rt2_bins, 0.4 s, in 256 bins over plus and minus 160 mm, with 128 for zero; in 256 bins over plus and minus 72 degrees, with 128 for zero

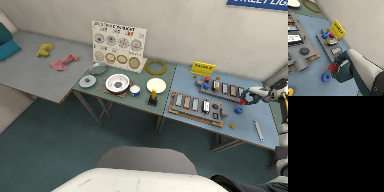R 484 -576 112, 1 0 -100, 97 22 1, 18, tips 15 29 124, 23 62 125, 6 62 125, -10 43 56, -22 42 51. Base. Camera 65 -2 709, 57 4 -82, 7 -100 0

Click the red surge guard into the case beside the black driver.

0 99 188 129 128 128 180 245 128 128 128 128 128 128 128 128 128 128 128 128 128 128 128 128 128 128
